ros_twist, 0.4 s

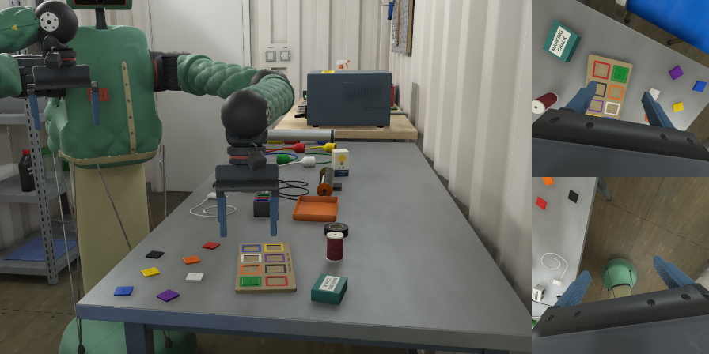R 683 -183 274, 0 0 -100, 0 -100 0, 110. L 1069 76 105, 13 -6 -99, -42 -91 0, 80. Camera 1857 -263 429, -87 42 -25, 43 90 -2

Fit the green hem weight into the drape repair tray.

right_twist: {linear: {x: 0.001, y: 0.000, z: -0.001}, angular: {x: 0.00, y: 0.00, z: 0.00}}
right_gripper: {position: 0.110}
left_twist: {linear: {x: -0.009, y: 0.002, z: 0.045}, angular: {x: 0.01, y: -0.01, z: 0.00}}
left_gripper: {position: 0.080}
